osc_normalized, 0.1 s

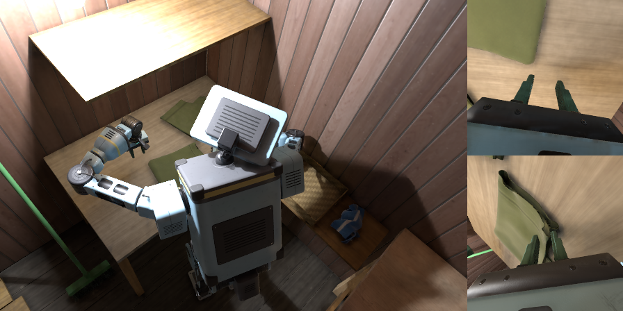R 382 -60 50, 25 51 -83, -37 -74 -56, 24. L 489 280 132, -1 0 -100, -21 98 0, 43. Base. Camera -481 331 1446, 50 -30 -81, -38 -92 11

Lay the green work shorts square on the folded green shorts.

[-0.002, -0.005, 0.005, -0.023, 0.011, 0.000, 0.54, 0.000, 0.000, 0.000, 0.000, 0.000, 0.000, 0.21, 0.000, 0.000, 0.000]
